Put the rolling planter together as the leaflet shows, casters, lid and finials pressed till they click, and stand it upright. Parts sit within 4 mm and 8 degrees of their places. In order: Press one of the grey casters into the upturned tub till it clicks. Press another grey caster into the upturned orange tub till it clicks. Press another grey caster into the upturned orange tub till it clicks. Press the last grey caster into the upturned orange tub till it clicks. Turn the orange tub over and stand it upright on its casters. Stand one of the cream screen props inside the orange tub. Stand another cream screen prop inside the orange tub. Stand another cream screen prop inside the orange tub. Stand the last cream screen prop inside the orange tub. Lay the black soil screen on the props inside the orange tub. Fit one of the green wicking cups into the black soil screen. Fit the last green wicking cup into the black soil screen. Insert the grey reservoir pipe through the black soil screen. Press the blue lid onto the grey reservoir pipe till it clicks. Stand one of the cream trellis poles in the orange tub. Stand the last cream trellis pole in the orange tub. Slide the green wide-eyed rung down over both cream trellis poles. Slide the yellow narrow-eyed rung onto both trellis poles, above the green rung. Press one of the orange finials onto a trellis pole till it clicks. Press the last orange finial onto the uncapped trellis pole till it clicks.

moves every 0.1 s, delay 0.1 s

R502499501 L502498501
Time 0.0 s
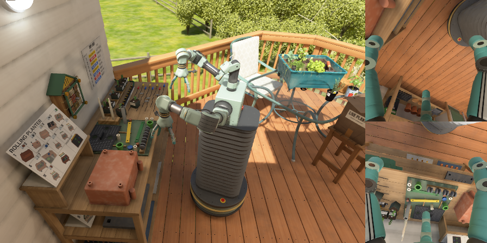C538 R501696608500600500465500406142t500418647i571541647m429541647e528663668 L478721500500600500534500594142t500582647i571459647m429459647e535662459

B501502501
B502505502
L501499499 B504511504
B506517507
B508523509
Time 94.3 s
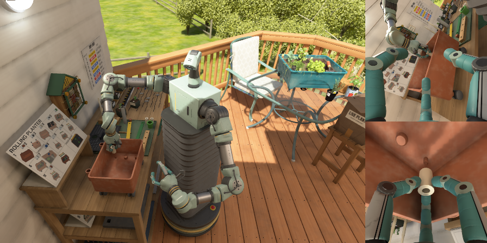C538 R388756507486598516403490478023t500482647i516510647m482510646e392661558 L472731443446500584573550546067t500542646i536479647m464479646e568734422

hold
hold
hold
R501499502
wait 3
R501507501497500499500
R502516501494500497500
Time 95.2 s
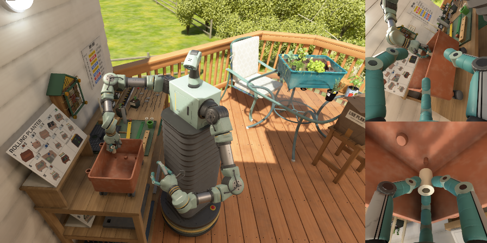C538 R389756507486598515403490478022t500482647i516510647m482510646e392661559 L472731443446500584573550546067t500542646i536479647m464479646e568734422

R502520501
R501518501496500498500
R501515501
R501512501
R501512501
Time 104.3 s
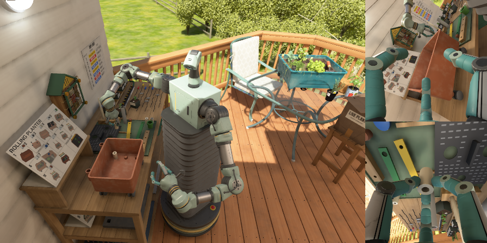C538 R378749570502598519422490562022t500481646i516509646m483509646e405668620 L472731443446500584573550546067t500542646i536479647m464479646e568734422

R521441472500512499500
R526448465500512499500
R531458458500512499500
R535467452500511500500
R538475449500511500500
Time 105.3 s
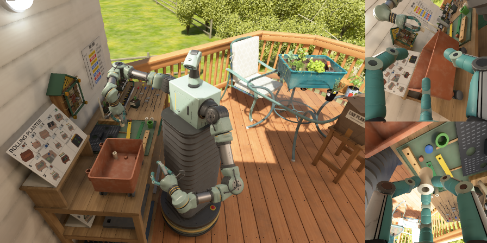C538 R404722532509598517448490585022t500481646i517509646m483510646e393658590 L472731443447500584573550546067t500542646i536479647m464479646e568734422

R538517448500512499500
R536526452499512499500
R531537459499512499500
R525547467499512500500
R517553478500511500500
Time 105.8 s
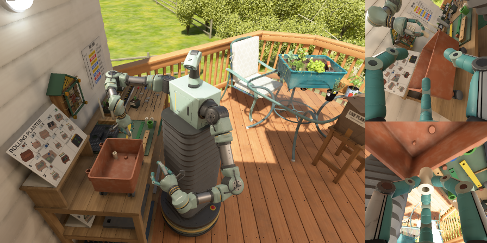C538 R418730512512598515462490592022t500481646i517509646m483510646e390665570 L472731443446500584573550546067t500542646i536479647m464479646e568734422

R511553487500510500500
R505546494500508500500
R503538499499507500500
R501526501499505500500
R501515501
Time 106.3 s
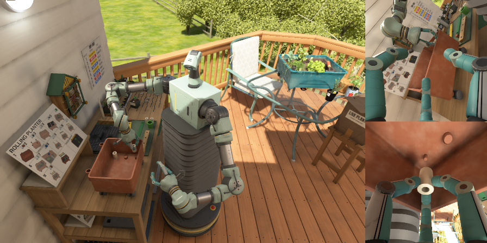C538 R423753505515598514477490597022t500481646i517509646m483510646e391682562 L472731443446500584573550546067t500542646i536479647m464479646e568734422

hold
hold
hold
Rt500509496m510493495
hold
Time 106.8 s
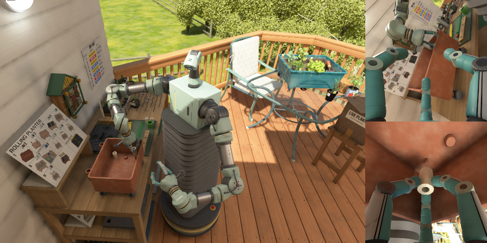C538 R423756505515598513478490597022t500481646i517509646m483509646e391683562 L472731443446500584573550546067t500542646i536479647m464479646e568734422

hold
hold
hold
R500499503
hold
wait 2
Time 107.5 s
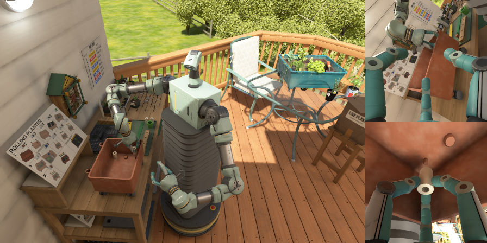C538 R423756506515598513478490597022t500481646i517509646m483509646e391683563 L472731443446500584573550546067t500542646i536479647m464479646e568734422

hold
R501507501498500501500
R501516501496500501500
R501520502496500501500
R501518501497500501500
R501515501498500501500
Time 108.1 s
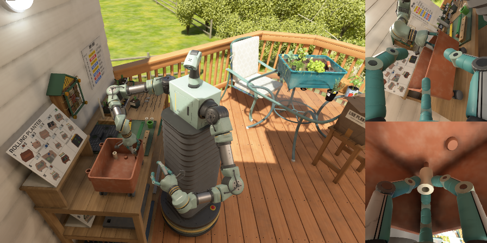C538 R423762506514599509478494597022t500481646i517509646m483509646e392687564 L472731443446500584573550546067t500542646i536479647m464479646e568734422

R501512501
R501512501
R500512501
R500512501
R500511502
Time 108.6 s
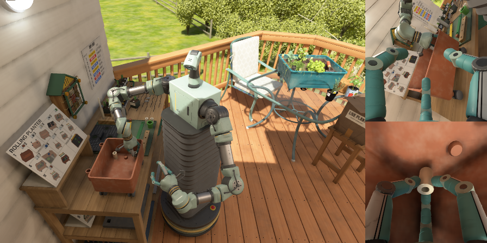C538 R423768505513599509478494597022t500481646i517509646m483509646e392690564 L472731443446500584573550546067t500542646i536479647m464479646e568734422

hold
R501502501
R501500501
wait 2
Rt500505498i495497498m505496498
R501499501t500499500i499500500m501500500
Rt500498500i501501500m499501500
Rt500497500i502501500m498501500
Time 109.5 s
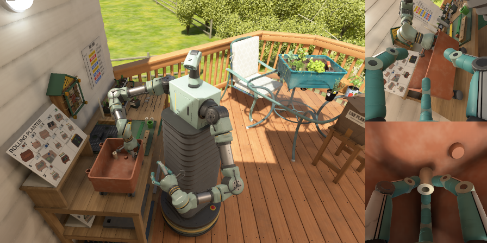C538 R423769506513599509478494597025t500479647i518510647m482510647e392691564 L472731443446500584573550546067t500542646i536479647m464479646e568734422

Rt500497500i503502500m497502500
Rt500494500i506504500m494503500
Rm495503500
hold
R500498501
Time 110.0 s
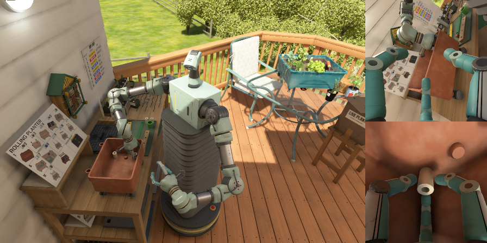C538 R423769506513599509478494597038t500473647i524514647m477513647e392691564 L472731443446500584573550546067t500542646i536479647m464479646e568734422

R500491501
R500480501
R501467501
R501456501t500498500i501501500m499501500
R501447501t500496500i503502500m497502500
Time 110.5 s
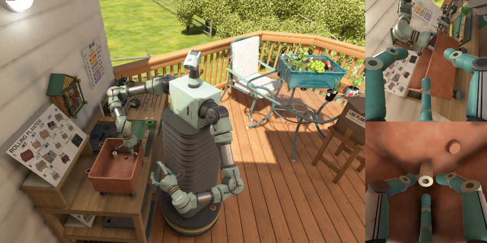C538 R423760505513599508478495597040t500472647i524514647m476514647e391686565 L472731443446500584573550546067t500542646i536479647m464479646e568734422

R501439502t500497500
R499441513500503500500
R497450528500506500500
R494465546501510500500
R489479558500512500500
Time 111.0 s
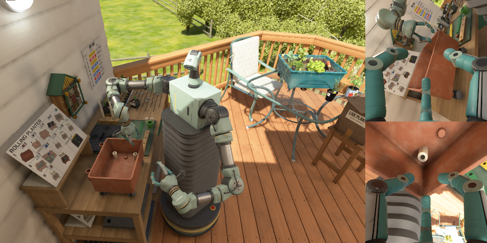C538 R423739511513599507482495598046t500469647i527516647m473515647e390674570 L472732443447500584573550546067t500542646i536479647m464479646e568734422

R486490566500513500500
R483495568500513499500
R483497568501513499500
R483498567501513500500
R485499567501513500500
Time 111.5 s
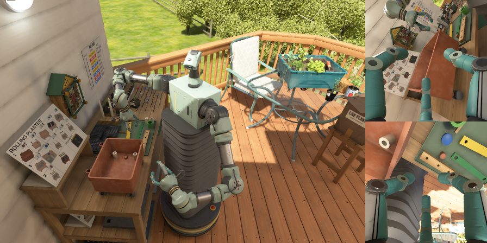C538 R416735539515599505502495600046t500469647i527516647m473516647e396671602 L472731443446500584573550546067t500542646i536479647m464479646e568734422

R487500568501513500500
R491501569501513500500
R495502569501513500500
R500503569500514500500
R505504569501514499500
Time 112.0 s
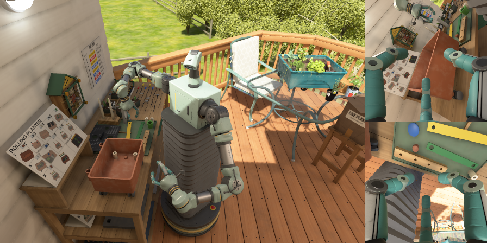C538 R411736571516599501524495597046t500469647i527516647m473516647e420673638 L472731443446500584573550546067t500542646i536479647m464479646e568734422

R510505568501514499500e564504546
R514507567501513499500e565505540
R518509565501513500500
R522512564501513499500
R525516562501513499500
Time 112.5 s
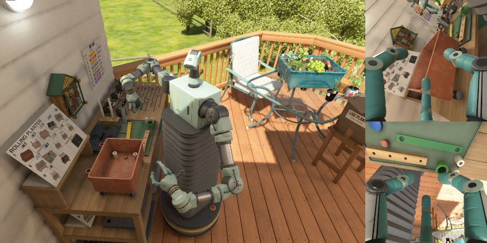C538 R416740600518598499543494590046t500469647i527516647m473516647e449674656 L472731444447500584573550546067t500542646i536479647m464479646e568734422

R527520560501513499500e565500518
R528527555501513499500
R529534550501513499500
R528543541501513499500
R526550533501513499500e533518502
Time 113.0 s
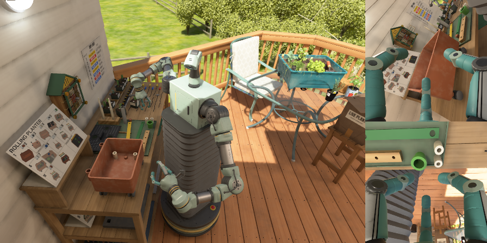C538 R427751622519598496558492581046t500469647i527516647m473516647e470674661 L472731443447500584573550546067t500542646i536479647m464479646e568734422

R522553522501512499500e523525500
R518551513501511499500e515529498
R514545507501509499500e508527497
R509537503501508500500e505523497
R506525501e501517497
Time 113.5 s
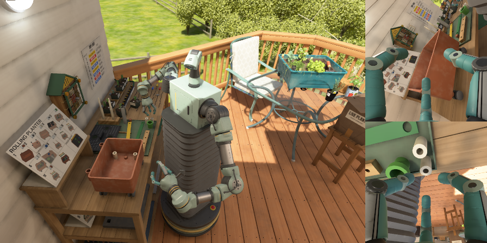C538 R435773630520598494571490570046t500469647i527516647m473516647e480684661 L472731443446500584573550546067t500542646i536479647m464479646e568734422

R503512500
R502503500500501500500
hold
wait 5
R501499499
hold
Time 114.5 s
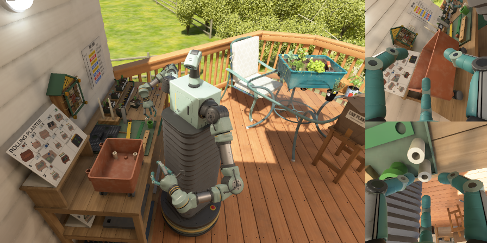C538 R436778630520598493573490567046t500469647i527516647m473516647e481688661 L472731443446500584573550546067t500542646i536479647m464479646e568734422

hold
hold
R501506499
R501513499
R502518499
R501518499t500504500i496497500m504498500
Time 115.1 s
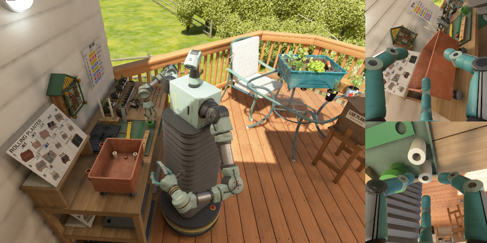C538 R436780629520598493573490568046t500469647i527516647m473516647e480689660 L472731443446500584573550546067t500542646i536479647m464479646e568734422

R501515500t500505500i495497500m504497500
R501510500t500505500i495497500m504497500
Rt500505500i495497500m505497500
R501501500t500505500i495497500m505498500
Rt500505500i495497500m505498500
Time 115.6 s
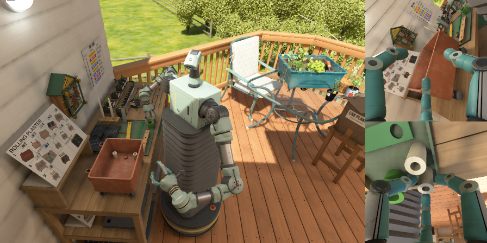C538 R436786629520598494573490567032t500476647i521512647m479512647e479693660 L472731443446500584573550546067t500542646i536479647m464479646e568734422

Rt500505500i495497500m505497500
Rt500505500i495497500m505497500
Rt500501499i497499499m502498499
Rt500504497i494496496m506496496
Rt500508496i490494494m511494494
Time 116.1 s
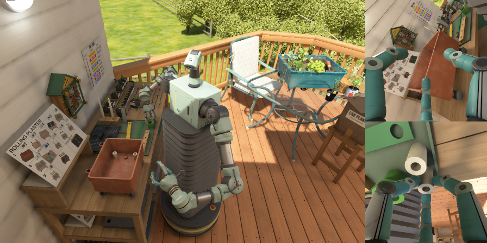C538 R436786629520598494573490567024t500480647i517510648m482510648e479693660 L472731443446500584573550546067t500542646i536479647m464479646e568734422

Rt500509496i489493494m512494494
Ri489494495m511495495
R501496500e502501500
R501492500e502499500
R500484500m510494495e503492502
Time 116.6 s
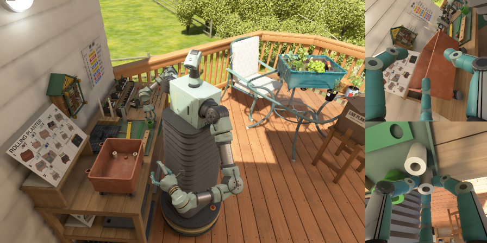C538 R436786629520598494573490567022t500481646i516509647m483510646e479693660 L472731443446500584573550546067t500542646i536479647m464479646e568734422

R499474500e502486503
R497464500500502500500e502480504
R494455499500503500500e501477504
R491448495500504500500e499474504
R487443491500504500500e494475503
